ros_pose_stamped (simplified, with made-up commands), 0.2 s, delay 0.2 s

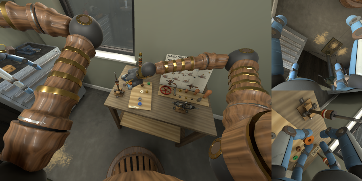R 656 -9 201, 50 40 -77, 87 -21 45, 36, tips 0 -30 179, 25 0 175, 0 25 175, -32 3 178. L 490 532 428, 5 1 -100, -56 -83 -4, 195, tips 0 110 179, 110 0 179, 0 -110 179, -110 0 179. Camera 112 -9 763, 61 -6 -79, -10 -99 0
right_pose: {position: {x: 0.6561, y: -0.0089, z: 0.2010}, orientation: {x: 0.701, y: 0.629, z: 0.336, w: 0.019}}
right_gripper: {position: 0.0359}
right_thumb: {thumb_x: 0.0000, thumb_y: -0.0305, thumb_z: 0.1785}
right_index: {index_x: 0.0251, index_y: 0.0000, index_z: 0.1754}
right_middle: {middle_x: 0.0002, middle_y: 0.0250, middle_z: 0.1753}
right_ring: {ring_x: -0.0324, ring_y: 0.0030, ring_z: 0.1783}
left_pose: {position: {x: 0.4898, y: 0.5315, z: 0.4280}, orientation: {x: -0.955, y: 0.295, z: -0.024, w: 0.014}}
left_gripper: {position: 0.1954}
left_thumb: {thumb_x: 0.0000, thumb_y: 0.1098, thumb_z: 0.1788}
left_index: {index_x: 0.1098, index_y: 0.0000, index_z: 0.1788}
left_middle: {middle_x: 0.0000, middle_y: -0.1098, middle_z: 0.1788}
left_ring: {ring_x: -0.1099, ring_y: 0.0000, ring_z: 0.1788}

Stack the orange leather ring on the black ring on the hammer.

right_pose: {position: {x: 0.6781, y: 0.0409, z: 0.2741}, orientation: {x: 0.701, y: 0.629, z: 0.337, w: 0.019}}
right_gripper: {position: 0.0210}
right_thumb: {thumb_x: 0.0000, thumb_y: -0.0254, thumb_z: 0.1765}
right_index: {index_x: 0.0248, index_y: 0.0000, index_z: 0.1752}
right_middle: {middle_x: 0.0002, middle_y: 0.0247, middle_z: 0.1752}
right_ring: {ring_x: -0.0244, ring_y: -0.0034, ring_z: 0.1752}
left_pose: {position: {x: 0.4899, y: 0.5318, z: 0.4270}, orientation: {x: -0.955, y: 0.295, z: -0.025, w: 0.013}}
